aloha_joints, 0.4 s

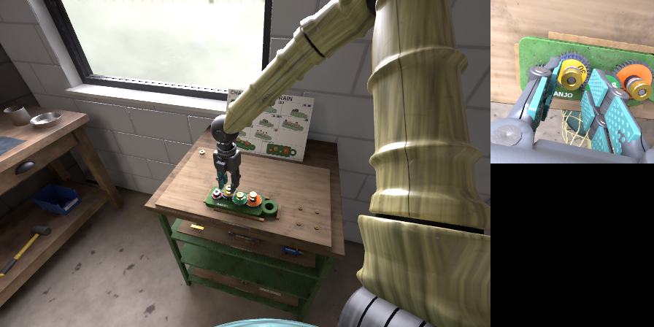R joints 139 30 17 117 122 41 98, 650 -270 103, 0 0 -100, -81 -59 0, 35. Torso joints 676. Base. Head -29 40. Camera 124 -42 675, 67 -38 -64, -49 -87 0
[2.430, 0.532, 0.296, 2.048, 2.127, 0.718, 1.712, 0.32, 0.676, 0.000, 0.000, 0.000, -0.513, 0.695]

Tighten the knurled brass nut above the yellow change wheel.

[2.368, 0.660, 0.427, 2.047, 1.972, 0.851, 0.969, 0.32, 0.676, 0.000, 0.000, 0.000, -0.512, 0.694]
